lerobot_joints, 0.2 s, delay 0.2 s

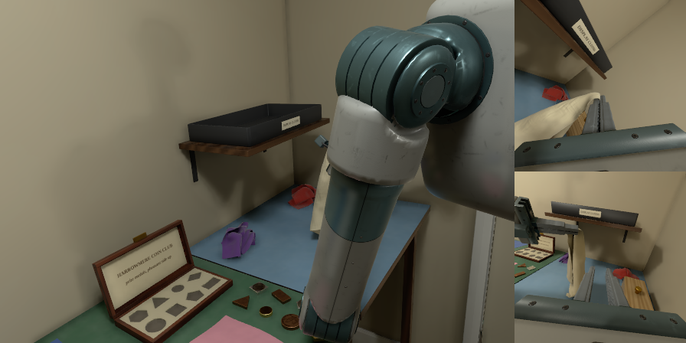R joints -16 47 6 128 76 -31 -28, 534 -291 258, 76 60 -24, 62 -79 0, 26. L joints 14 4 -44 123 -13 -45 84, 588 -117 317, 84 -55 -4, -23 -42 88, 2. Torso joints 815. Base. Camera -258 605 589, 85 -44 -30, -48 -87 -8
{"right_j1.pos": -15.9, "right_j2.pos": 47.1, "right_j3.pos": 5.8, "right_j4.pos": 127.6, "right_j5.pos": 76.2, "right_j6.pos": -31.3, "right_j7.pos": -27.5, "right_grip.pos": 20, "left_j1.pos": 13.9, "left_j2.pos": 3.9, "left_j3.pos": -44.3, "left_j4.pos": 123.1, "left_j5.pos": -12.9, "left_j6.pos": -45.3, "left_j7.pos": 83.6, "left_grip.pos": 2, "t1.pos": 815.0, "forward.pos": 0.0, "left.pos": 0.0, "turn_left.pos": 0.0}

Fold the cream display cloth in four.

{"right_j1.pos": -17.9, "right_j2.pos": 46.0, "right_j3.pos": 3.2, "right_j4.pos": 122.2, "right_j5.pos": 91.3, "right_j6.pos": -27.6, "right_j7.pos": -47.1, "right_grip.pos": 20, "left_j1.pos": 14.1, "left_j2.pos": 1.2, "left_j3.pos": -38.2, "left_j4.pos": 130.2, "left_j5.pos": -3.5, "left_j6.pos": -53.2, "left_j7.pos": 91.6, "left_grip.pos": 4, "t1.pos": 815.4, "forward.pos": 0.1, "left.pos": 0.0, "turn_left.pos": 0.0}
